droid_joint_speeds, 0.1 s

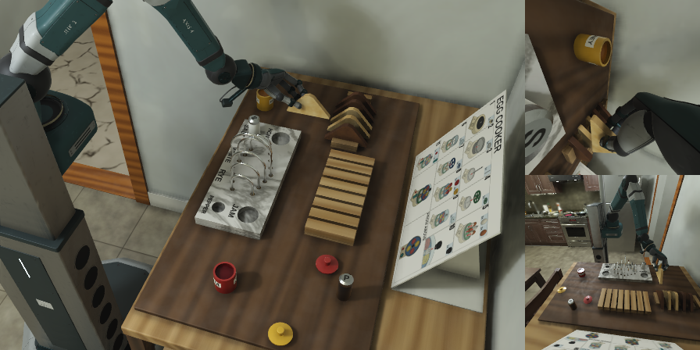R joints 54 41 113 -38 -72, 409 -530 113, -10 -84 -53, 100 -8 -6, 9, tips 15 33 125, 22 56 126, 4 58 125. Torso joints 715. Base. Camera -707 -803 1066, 64 22 -73, 32 -95 0

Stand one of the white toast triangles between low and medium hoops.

[0.00, 0.00, 0.00, 0.00, 0.00, 1.00, 0.000, 0.000, 0.000, 0.000, 0.000, 0.000, 0.000, 0.000, 0.000, 0.000, -0.244, 0.000, 0.00]
